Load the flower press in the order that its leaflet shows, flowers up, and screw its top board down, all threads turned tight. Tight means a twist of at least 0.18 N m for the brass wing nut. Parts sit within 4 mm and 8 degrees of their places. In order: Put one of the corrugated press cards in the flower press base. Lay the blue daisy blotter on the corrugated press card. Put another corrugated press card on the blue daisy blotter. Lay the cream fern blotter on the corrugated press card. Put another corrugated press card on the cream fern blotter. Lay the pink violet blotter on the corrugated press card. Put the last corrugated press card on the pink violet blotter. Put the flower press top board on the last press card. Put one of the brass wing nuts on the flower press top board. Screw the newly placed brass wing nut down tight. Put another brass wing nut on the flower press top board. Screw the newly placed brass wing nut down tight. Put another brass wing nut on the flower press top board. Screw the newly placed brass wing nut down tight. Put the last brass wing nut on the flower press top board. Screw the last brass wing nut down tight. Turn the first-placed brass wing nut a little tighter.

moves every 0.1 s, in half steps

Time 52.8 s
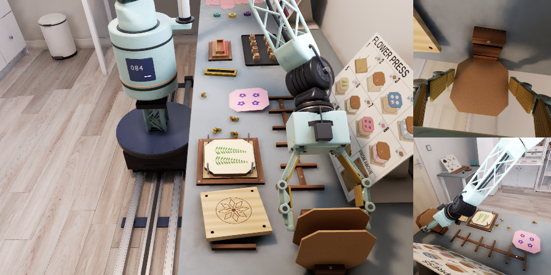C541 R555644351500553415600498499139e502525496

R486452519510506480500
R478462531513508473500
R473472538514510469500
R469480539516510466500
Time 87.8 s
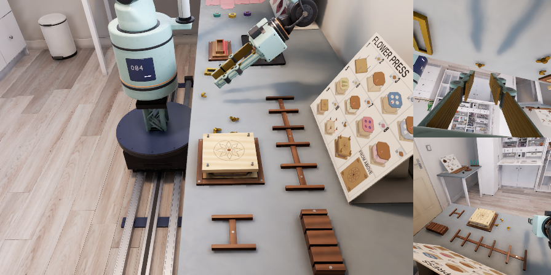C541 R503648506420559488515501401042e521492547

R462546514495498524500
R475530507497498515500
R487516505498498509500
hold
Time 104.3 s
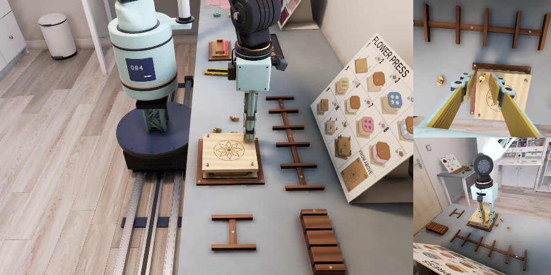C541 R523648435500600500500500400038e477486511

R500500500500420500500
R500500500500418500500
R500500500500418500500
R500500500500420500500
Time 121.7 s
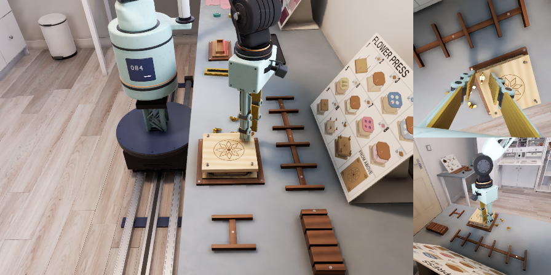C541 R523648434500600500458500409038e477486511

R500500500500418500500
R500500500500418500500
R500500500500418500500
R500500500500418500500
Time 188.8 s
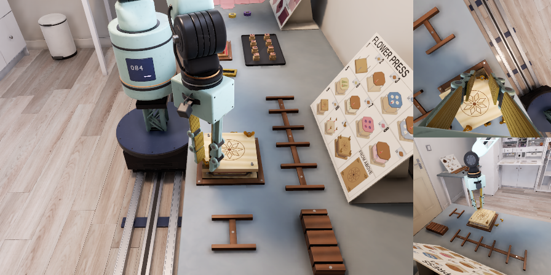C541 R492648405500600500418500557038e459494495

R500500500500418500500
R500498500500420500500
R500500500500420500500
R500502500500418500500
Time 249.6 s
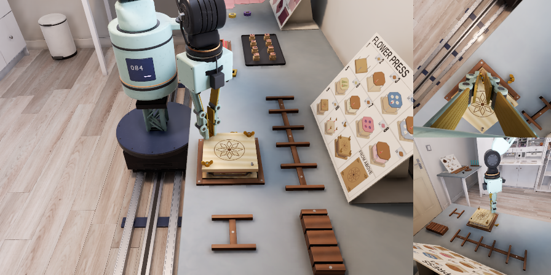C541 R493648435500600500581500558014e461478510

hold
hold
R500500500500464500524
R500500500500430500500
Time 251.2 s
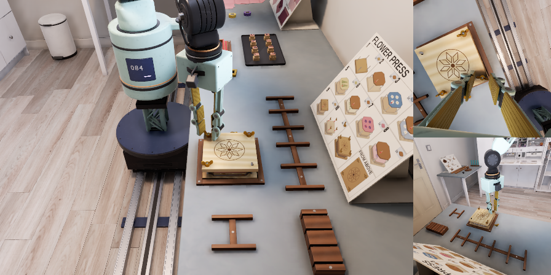C541 R493648435500600500411501546038e460478510

R500500500500418500500
R500500500500418500500
R500500500500420502500
R500500500500420502500
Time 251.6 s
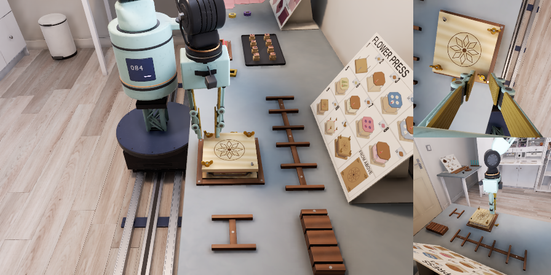C541 R493648435500600500400500493038e460478510

R500500500500418500500
R500500500500418500500
R500500500500418500500
R500500500500418500500
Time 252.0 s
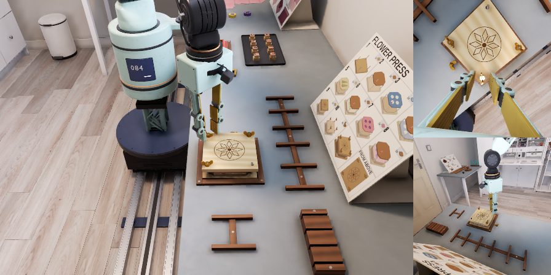C541 R493648435500600500429500430038e461478510

R500500500500418500500
R500500500500420500500
R500500500500420500500
R500500500500418500500
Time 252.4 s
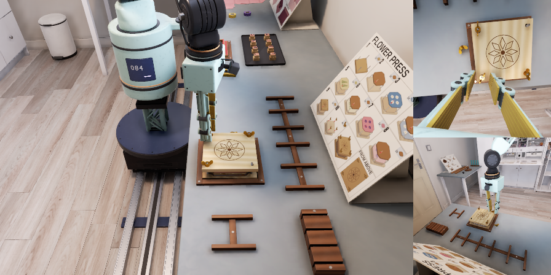C541 R493648435500600500475500403038e460478510

R500500500500418500500
R500500500500418500500
R500500500500418500500
R500500500500420500500
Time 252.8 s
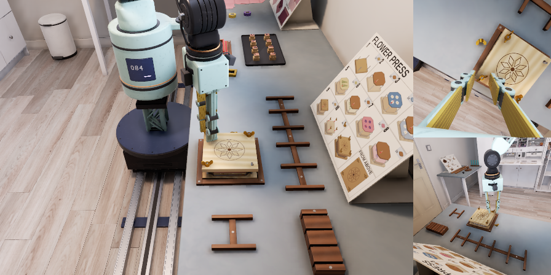C541 R493648435500600500544500410038e461478510

R500500500500420500500
R500500500500418500500
R500500500500418500500
R500500500500420500500
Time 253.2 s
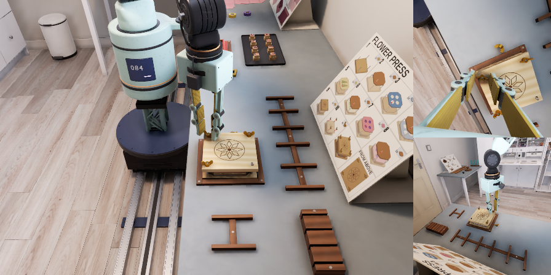C541 R493648435500600500588500453038e461478510

R500500500500420500500
R500500500500418500500
R500500500500418500500
R500500500500438500500
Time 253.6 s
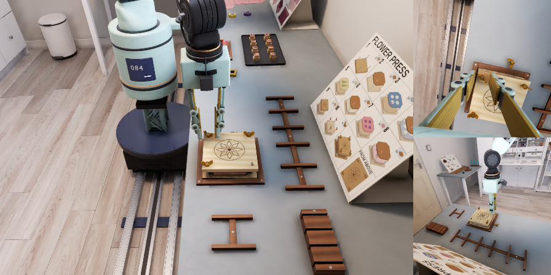C541 R493648435500600500599500512038e461478510

R500500500500470500500
hold
hold
R500500500500502500476
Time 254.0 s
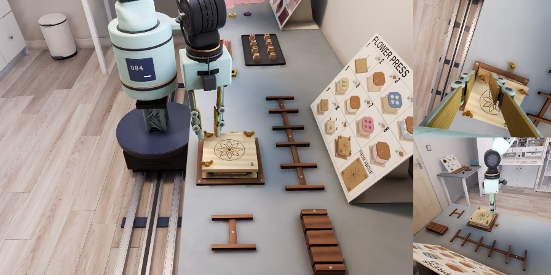C541 R493648435500600500598500519038e461478510

hold
R500500500500504500500
R500500500500512500500
R500500500500538500500
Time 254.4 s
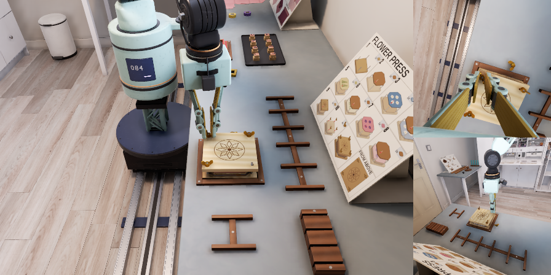C541 R493648435500600500599500511015e461478510

R500500500500566500500
R500500500500580500500
R500500500500582500500
R500500500500580500500
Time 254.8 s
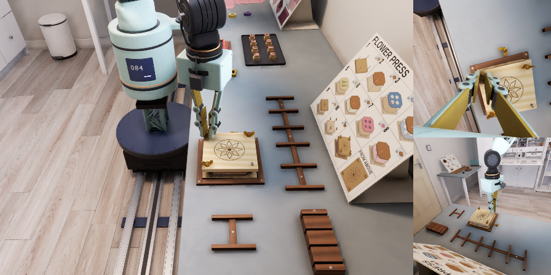C541 R493648435500600500588500453015e461478510

R500500500500580500500
R500500500500582500500
R500500500500582500500
R500500500500580500500
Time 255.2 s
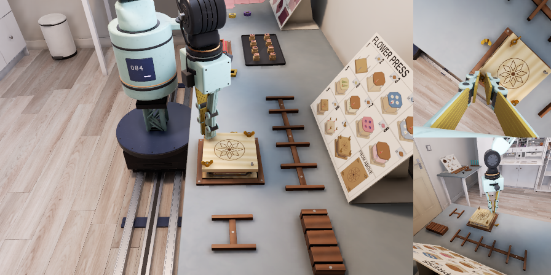C541 R493648435500600500545500411015e461478510

R500500500500580500500
R500500500500582500500
R500500500500582498500
R502500500500580498500
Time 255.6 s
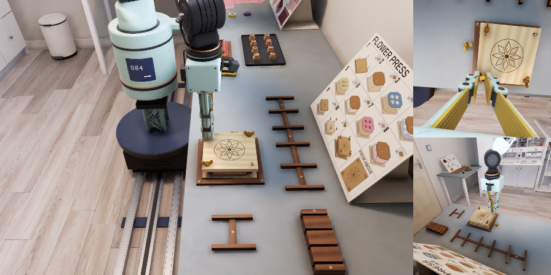C541 R493648435500600500485500401015e460478510

R502500500500580500497
R500500498500580502508
R500500498500582500500
R500500500500582498500
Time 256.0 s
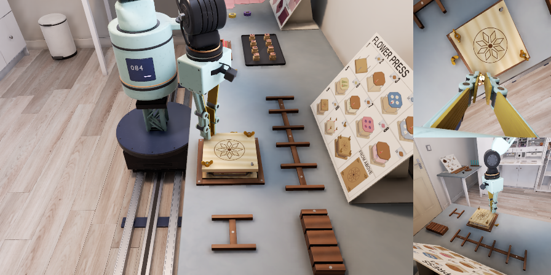C541 R493648435500600500430500428015e461479510

R500500500500582500510
R500500500500582500497
R500500500500582500490
R500498500500580500500
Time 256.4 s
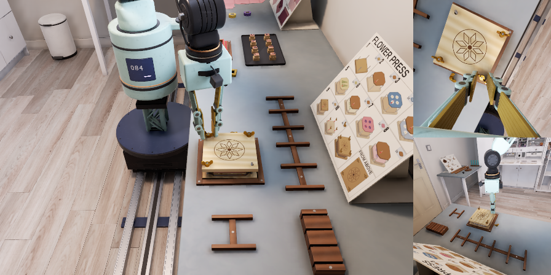C541 R493648435500600500402500482025e460478510

R500500500500580500500
R500500500500582500500
R500500500500582500500
R500498500500576500500
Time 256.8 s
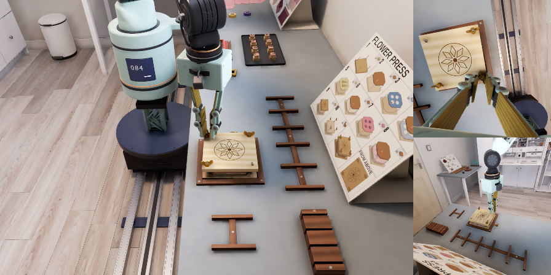C541 R493648435500600500406500535018e461478510

R500498500500548500500
hold
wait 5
R500496500
hold
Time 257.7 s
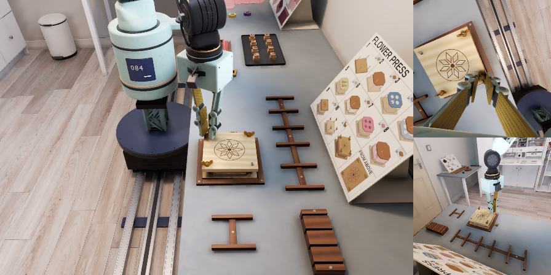C541 R493648435500600500415500553019e461478510

R500496500500504500500
hold
R500498500500502500521
hold
hold
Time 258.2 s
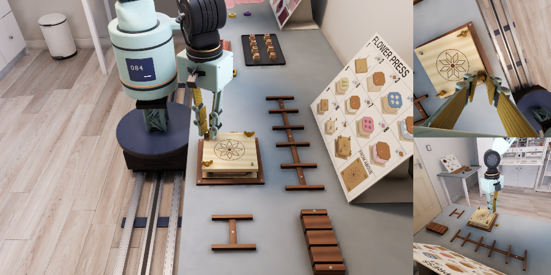C541 R493648435500600500415500553030e461478510

hold
hold
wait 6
R500502500
hold
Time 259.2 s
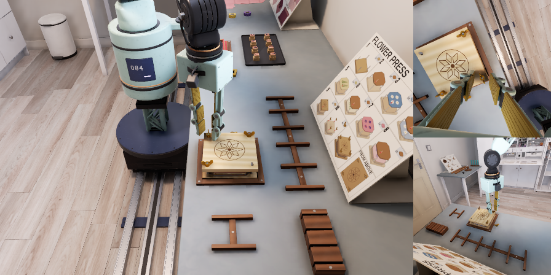C541 R493648435500600500416500554040e461478510

hold
hold
R507482505500492498494
R518466511500480498500
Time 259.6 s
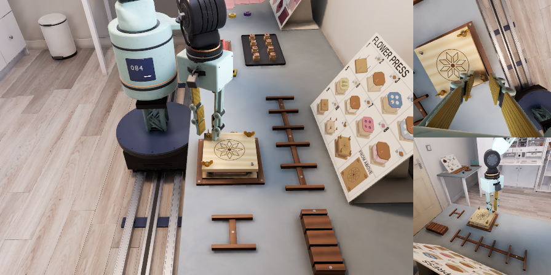C541 R494647435500600500414500552040e460478511

R533460520498472500500
R544472526498468500500
R551488530498466500500
R553508532500466500500
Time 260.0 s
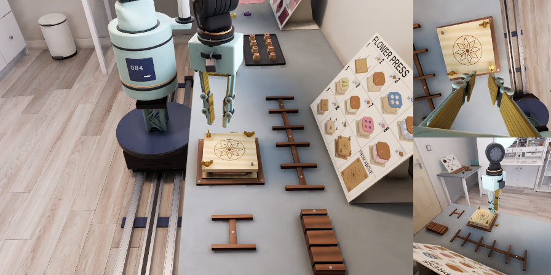C541 R503641441501600498405501530034e464474518

R551532530500466500500
R542544526500466498500
R530546518502472498500
R518540511504478499500
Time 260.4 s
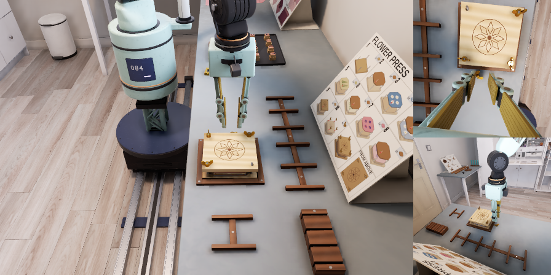C541 R512649446500600498400500506034e471477517

R511526506504486499500
R507516503502492500500
hold
R500502500
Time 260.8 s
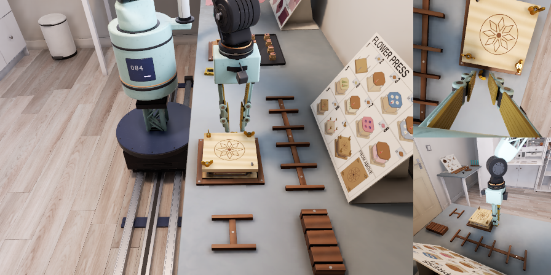C541 R514653447500600500400500498034e474480515

hold
hold
R500512500
R500526498
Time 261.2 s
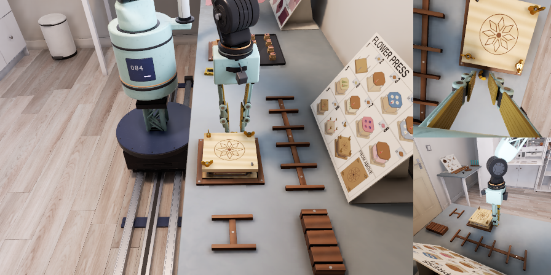C541 R513654447500600500400500499034e474481515

R500532498
R500526500
R500518500
R500512500
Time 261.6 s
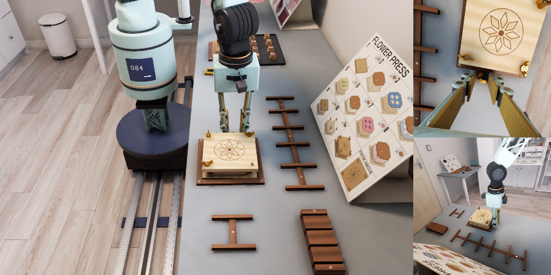C541 R513659447500600500400500499034e475484512

hold
R500502500
R500502500500500500486
hold
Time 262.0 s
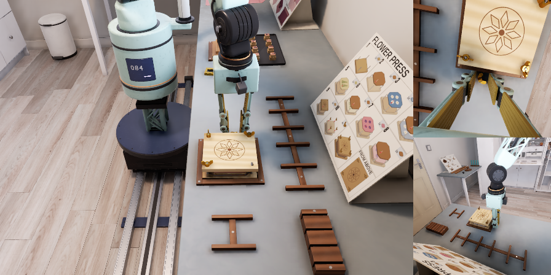C541 R513660447500600500400500499034e475484511

R500500500
hold
hold
hold
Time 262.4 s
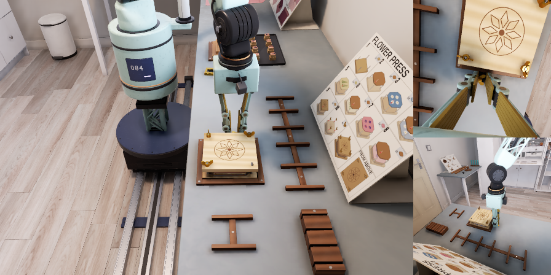C541 R513660447500600500400500499020e475484511

hold
hold
hold
R500492500
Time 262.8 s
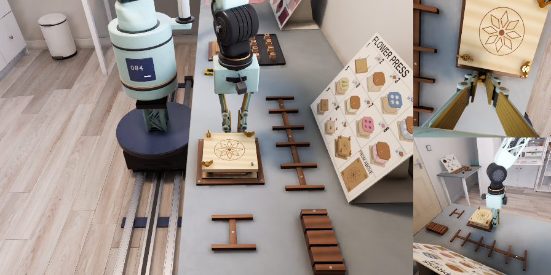C541 R513660447500600500400500499020e475484511

R502484502500502500500
R514482509500516500500
R530486516500528500500
R537492519500532500500
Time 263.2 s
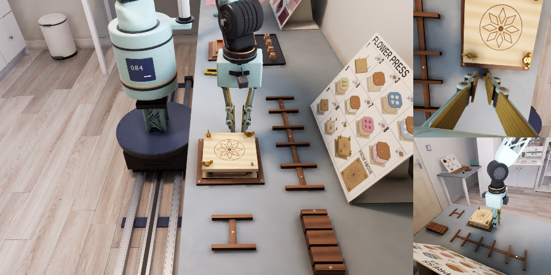C541 R518657449500600500401500513020e476482514

R537498519500534500500
R534502518500534500500
R537502519500534500500
R537506519502534500500
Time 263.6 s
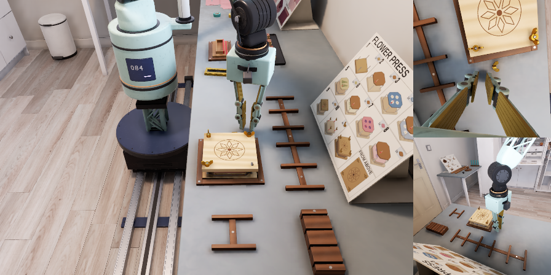C541 R525657454500600500408500538020e481483517

R532510518502532500500
R520514510500520498500
R507514503500506498500
R498510498
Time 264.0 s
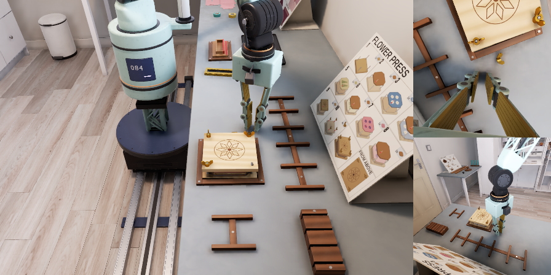C541 R529660455500600500413500549020e485485517

R500506500500500500516
R500502502500500500500
R500502500
hold
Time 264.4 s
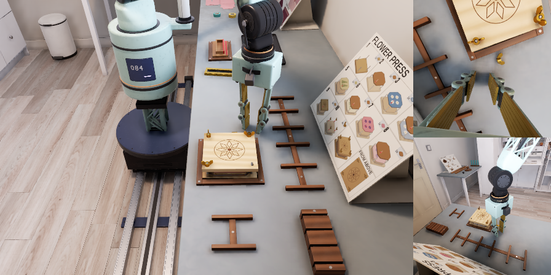C541 R529660455500600500413500549036e485485517

hold
hold
R491486496500488498500
R482472491500476498490
R471464488498470498500
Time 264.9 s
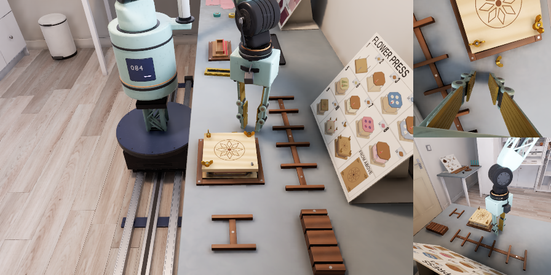C541 R528659455500600500410501544036e483483518

R466470482498466500500
R459478480498466500500
R457486478498466500500
R462496483500472502500
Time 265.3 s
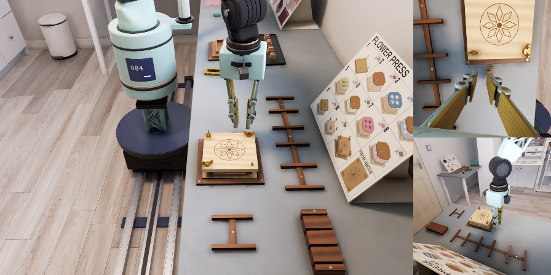C541 R518652450502600498401502517026e476479518

R471502488503478504500
R482506491503486504500
R489502494502492502500
hold
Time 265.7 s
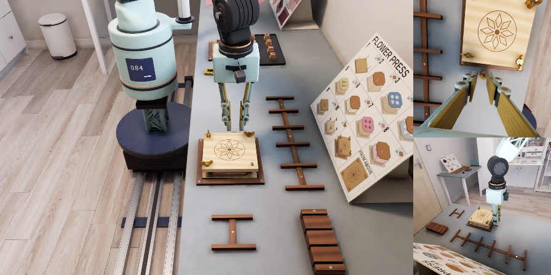C541 R514653448501600500400501504026e473480515

hold
hold
hold
R500514502498496502500
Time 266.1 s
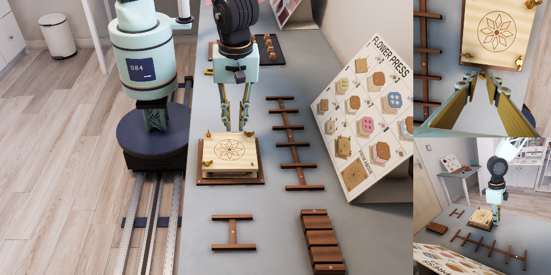C541 R514653448501600500400501504026e473480515

R500528502498494502500
R500532502
R500526500
R500518500
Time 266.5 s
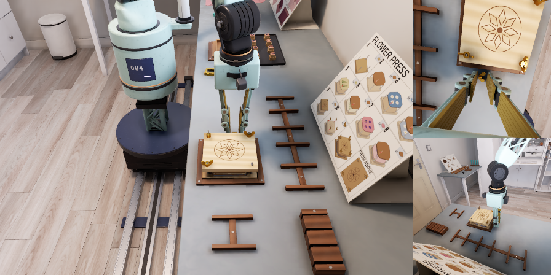C541 R514658448499600500400499502026e476483513

R500512500
R500504500
R500504500
hold
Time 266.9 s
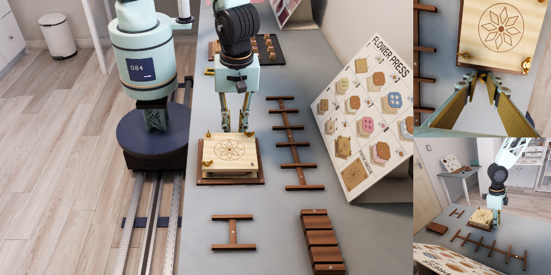C541 R514661448500600500400500502026e476484512

R500500500500500500487
hold
hold
hold
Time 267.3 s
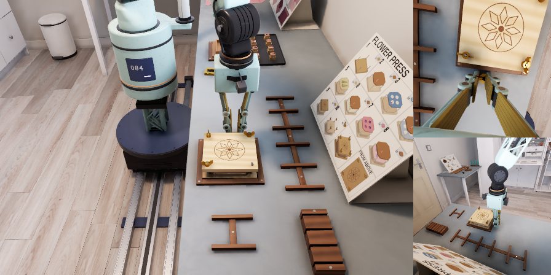C541 R514660448500600500400500502017e476484512

hold
hold
R500500500500500500495
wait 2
R500492500
R500484500
R493482506
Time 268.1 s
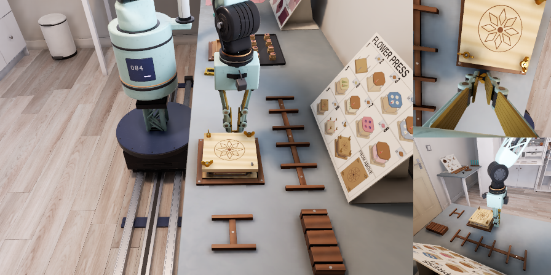C541 R514658448500600500400500502016e476483513

R487488509
R484494509
R484498509
R484506509
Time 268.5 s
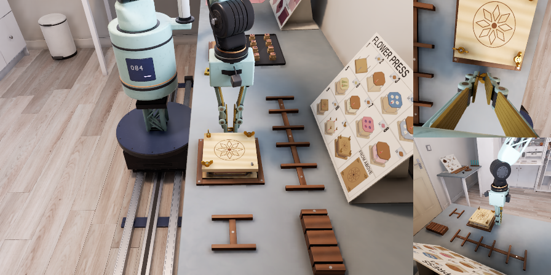C541 R510657451500600500400500502016e473480515

R484510509
R491514504
R496514501
R500512500
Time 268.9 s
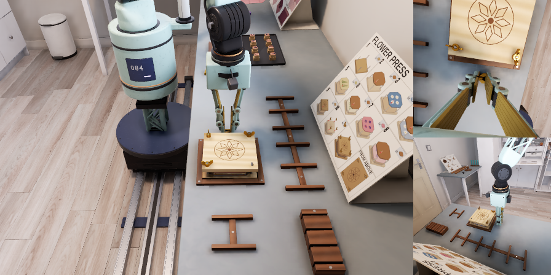C541 R508660451500600500400500502016e473481514

R500506500500500500511
hold
hold
hold
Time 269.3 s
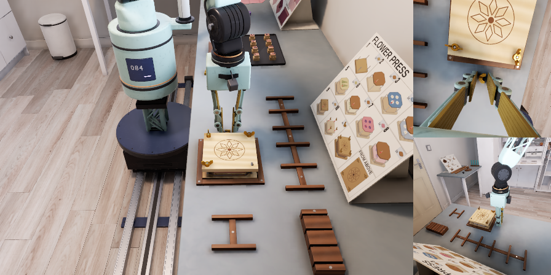C541 R508661451500600500400500502028e473482513

hold
hold
R498492502505510495500
R496484503512520489500
R496478501515524485500
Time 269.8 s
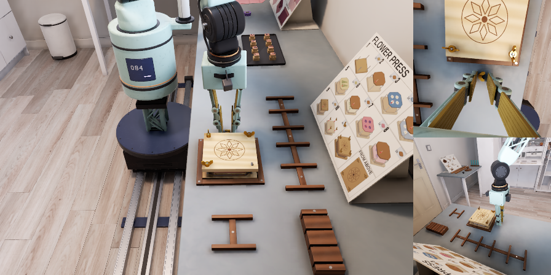C541 R508658452504600505401504511028e471481512

R500478498517526482500
R496476499518528480500
R494476499520530480500
R492476502520528478500
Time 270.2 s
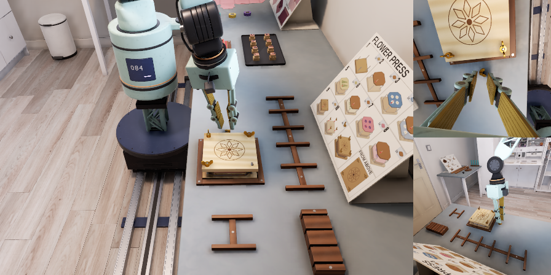C541 R507654452517598513406512530028e462480509

R492478500518528478510
R490478500518528478500
R490478500520528478500
R485480499520528478500
